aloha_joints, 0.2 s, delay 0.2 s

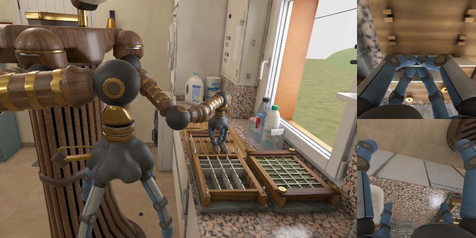R joints 74 96 -82 106 98 -96 -57, 615 -469 323, 0 0 -100, 0 100 0, 195, tips 0 -110 179, 109 0 179, 0 109 179, -109 0 179. L joints -28 69 96 114 -68 -93 -99, 538 488 62, 0 0 -100, -97 23 0, 9, tips 0 14 179, 14 1 179, -1 -14 179, -14 -1 179. Torso joints 430. Base. Camera 895 -788 697, -41 84 -35, 89 45 4
[-0.495, 1.198, 1.682, 1.983, -1.181, -1.619, -1.733, 0.05, 0.000, 0.014, 0.179, 0.014, 0.001, 0.179, -0.001, -0.014, 0.179, -0.014, -0.001, 0.179, 1.287, 1.667, -1.425, 1.850, 1.702, -1.682, -0.993, 1.00, 0.000, -0.110, 0.179, 0.109, 0.000, 0.179, 0.000, 0.109, 0.179, -0.109, 0.000, 0.179, 0.430, 0.000, 0.000, 0.000]

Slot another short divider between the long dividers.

[-0.494, 1.208, 1.662, 1.994, -1.198, -1.636, -1.738, 0.00, 0.000, 0.008, 0.175, 0.005, 0.000, 0.174, 0.000, -0.006, 0.174, -0.004, 0.000, 0.174, 1.287, 1.667, -1.425, 1.850, 1.702, -1.682, -0.993, 1.00, 0.000, -0.110, 0.179, 0.109, 0.000, 0.179, 0.000, 0.109, 0.179, -0.109, 0.000, 0.179, 0.430, 0.000, 0.000, 0.000]
